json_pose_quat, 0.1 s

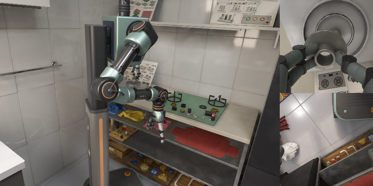R 152 -275 868, 0 0 -100, 0 100 0, 126, tips 0 -75 146, 12 74 147, -12 74 147. L 393 615 938, 0 -1 -100, -27 96 -1, 22, tips 0 20 145, 12 -19 146, -12 -20 146. Base. Camera -328 -1094 1446, 39 86 -34, 92 -40 5
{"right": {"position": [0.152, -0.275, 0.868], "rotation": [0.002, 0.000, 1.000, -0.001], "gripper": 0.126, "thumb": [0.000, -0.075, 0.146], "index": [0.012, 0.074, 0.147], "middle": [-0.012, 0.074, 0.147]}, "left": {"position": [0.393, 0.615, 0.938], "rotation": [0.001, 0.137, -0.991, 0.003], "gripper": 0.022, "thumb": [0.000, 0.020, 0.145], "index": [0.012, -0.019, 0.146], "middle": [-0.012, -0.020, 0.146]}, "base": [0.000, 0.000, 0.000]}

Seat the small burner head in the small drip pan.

{"right": {"rotation": [0.003, 0.001, 1.000, -0.001]}, "left": {"position": [0.393, 0.614, 0.939], "rotation": [0.001, 0.137, -0.991, 0.002], "gripper": 0.008, "thumb": [0.000, 0.011, 0.142], "index": [0.012, -0.012, 0.144], "middle": [-0.012, -0.011, 0.144]}, "base": [-0.001, 0.002, 0.032]}
